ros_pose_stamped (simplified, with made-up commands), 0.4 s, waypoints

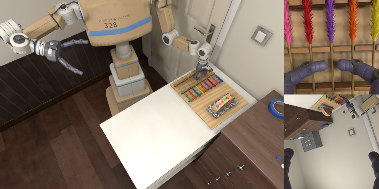R 404 -251 491, 28 88 -37, -85 41 33, 126, tips 0 -74 146, 0 74 147. L 413 443 29, 17 4 -98, 24 -97 0, 14, tips 0 16 130, 0 -14 130. Base. Camera 1042 -173 1062, -52 15 -84, 33 94 -4
right_pose: {position: {x: 0.4045, y: -0.2513, z: 0.4906}, orientation: {x: -0.361, y: 0.747, z: 0.405, w: 0.385}}
right_gripper: {position: 0.1261}
right_thumb: {thumb_x: 0.0000, thumb_y: -0.0744, thumb_z: 0.1461}
right_index: {index_x: 0.0000, index_y: 0.0737, index_z: 0.1467}
left_pose: {position: {x: 0.4127, y: 0.4432, z: 0.0286}, orientation: {x: -0.989, y: -0.119, z: -0.087, w: 0.011}}
left_gripper: {position: 0.0135}
left_thumb: {thumb_x: 0.0000, thumb_y: 0.0160, thumb_z: 0.1301}
left_index: {index_x: 0.0000, index_y: -0.0141, index_z: 0.1298}
base: {forward: 0.0000, left: 0.0000, turn_left: 0.000}

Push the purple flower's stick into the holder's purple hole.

right_pose: {position: {x: 0.4049, y: -0.2515, z: 0.4905}, orientation: {x: -0.361, y: 0.746, z: 0.405, w: 0.385}}
left_pose: {position: {x: 0.4124, y: 0.4430, z: 0.0185}, orientation: {x: -0.988, y: -0.121, z: -0.093, w: 0.013}}
left_gripper: {position: 0.0134}
left_thumb: {thumb_x: 0.0000, thumb_y: 0.0153, thumb_z: 0.1304}
left_index: {index_x: 0.0000, index_y: -0.0149, index_z: 0.1299}
base: {forward: -0.0009, left: 0.0000, turn_left: 0.000}
